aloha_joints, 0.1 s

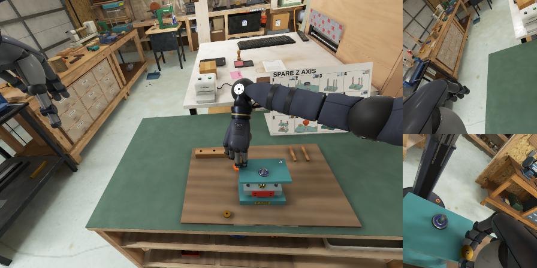R joints 53 23 -52 61 86 -102 -105, 526 -151 167, 0 0 -100, -71 70 0, 18, tips 15 29 124, 24 63 126, 6 62 125, -10 40 66, -21 39 59. L joints 85 45 -56 102 62 -97 46, 584 223 497, 0 0 -100, -100 0 0, 96, tips 15 12 123, 21 -106 124, 4 -106 125, -13 -107 122, -28 -104 102. Torso joints 906. Base. Camera 188 97 646, 72 -26 -64, -44 -89 -13
[1.477, 0.790, -0.978, 1.780, 1.090, -1.684, 0.809, 1.00, 0.015, 0.012, 0.123, 0.021, -0.106, 0.124, 0.004, -0.106, 0.125, -0.013, -0.107, 0.122, -0.028, -0.104, 0.102, 0.930, 0.398, -0.899, 1.068, 1.499, -1.777, -1.828, 0.19, 0.015, 0.029, 0.124, 0.024, 0.063, 0.126, 0.006, 0.062, 0.125, -0.010, 0.040, 0.066, -0.021, 0.039, 0.059, 0.906, 0.000, 0.000, 0.000]

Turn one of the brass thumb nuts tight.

[1.478, 0.792, -0.978, 1.782, 1.090, -1.685, 0.810, 1.00, 0.015, 0.012, 0.123, 0.021, -0.106, 0.124, 0.004, -0.106, 0.125, -0.013, -0.107, 0.122, -0.028, -0.104, 0.102, 0.821, 0.487, -0.800, 1.242, 1.488, -1.600, -1.485, 0.02, 0.017, 0.049, 0.118, 0.022, 0.054, 0.123, 0.006, 0.054, 0.122, -0.010, 0.040, 0.063, -0.021, 0.039, 0.057, 0.906, 0.000, 0.000, 0.000]
